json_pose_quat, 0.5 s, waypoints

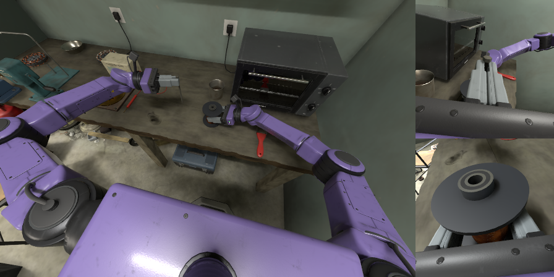R 576 110 782, 8 94 -34, 100 -9 0, 61. L 538 252 984, 25 -97 -2, -97 -26 0, 5. Camera 115 17 1338, 49 12 -86, 25 -97 0
{"right": {"position": [0.576, 0.110, 0.782], "rotation": [0.388, -0.604, -0.553, -0.423], "gripper": 0.061}, "left": {"position": [0.538, 0.252, 0.984], "rotation": [0.429, 0.566, -0.434, 0.554], "gripper": 0.005}}

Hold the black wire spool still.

{"right": {"position": [0.577, 0.110, 0.783], "rotation": [0.385, -0.605, -0.555, -0.423], "gripper": 0.051}, "left": {"position": [0.550, 0.205, 0.979], "gripper": 0.000}}
